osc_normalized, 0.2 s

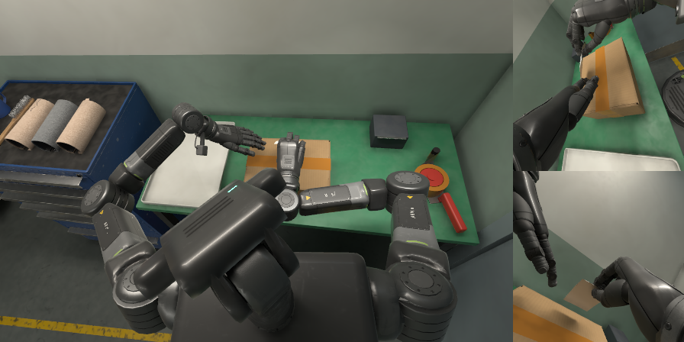R 480 -22 247, 81 -8 -58, 57 -5 82, 0, tips 15 42 124, 21 53 126, 4 53 124, -12 51 121, -28 50 109. L 476 154 197, -3 8 -100, -29 95 9, 29, tips 55 -104 74, 26 -143 97, 4 -153 102, -18 -145 98, -40 -123 85. Base. Camera -51 -33 945, 53 12 -84, 4 -99 -12

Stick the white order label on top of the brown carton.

[-0.042, 0.006, -0.141, 0.000, 0.000, 0.000, 1.00, 0.000, 0.000, 0.000, 0.000, 0.000, 0.000, 0.000, 0.000, 0.000, 0.000, 0.000, 0.000, 0.000, 0.000, 0.000, 0.027, -0.133, -0.058, 0.000, 0.000, 0.000, 0.39, 0.000, 0.000, 0.000, 0.000, 0.000, 0.000, 0.000, 0.000, 0.000, 0.000, 0.000, 0.000, 0.000, 0.000, 0.000, 0.000, 0.000, 0.000]
